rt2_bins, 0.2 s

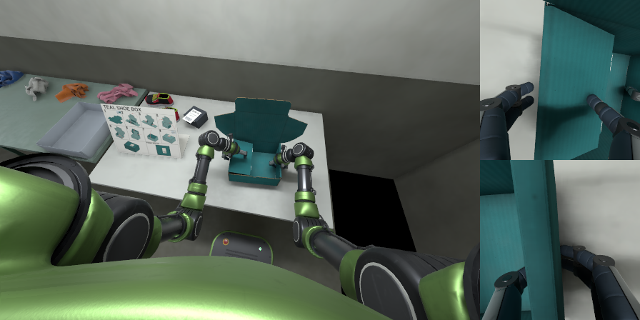R 574 -130 809, 17 0 -98, 9 -100 2, 8, tips 0 -17 143, 12 8 145, -12 8 145. L 549 117 887, 23 -16 -96, 7 -98 18, 81, tips 0 50 145, 12 -48 146, -12 -48 147. Base. Camera 95 11 1648, 50 9 -86, 18 -98 0

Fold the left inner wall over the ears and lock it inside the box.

0 128 128 128 128 128 128 246 128 128 128 128 128 128 128 127 129 128 133 115 144 133 128 94 128 127 129 128 128 128 128 128 128 128 128 128
